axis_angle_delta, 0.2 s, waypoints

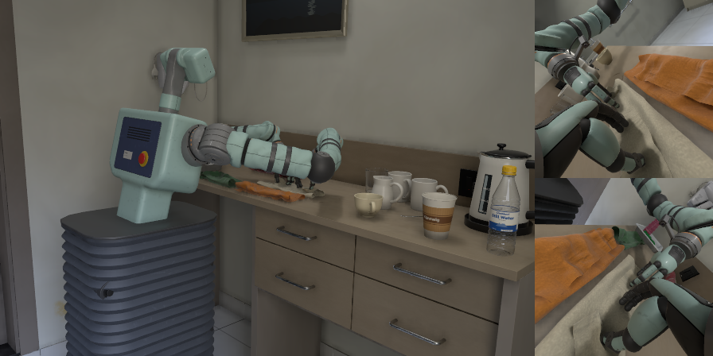R 547 -188 865, 0 1 -100, 0 100 1, 45, tips 13 10 104, 18 68 105, 3 68 105. L 548 -74 866, 0 0 -100, 0 100 0, 44, tips 13 -11 105, 18 -68 105, 4 -68 106. Base. Camera -809 -1398 1259, 68 71 -20, 72 -69 2

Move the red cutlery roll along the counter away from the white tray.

right position: -0.1 0.0 1.2; gripper: 4.4; thumb: 0.0 0.1 0.0; index: 0.0 -0.1 0.0; middle: 0.0 0.0 0.0
left position: 0.0 0.1 1.1; rotation: -0.96 0.18 -0.21 0.1; gripper: 4.4; thumb: 0.0 0.0 0.0; index: 0.0 -0.1 0.0; middle: 0.0 0.1 -0.1
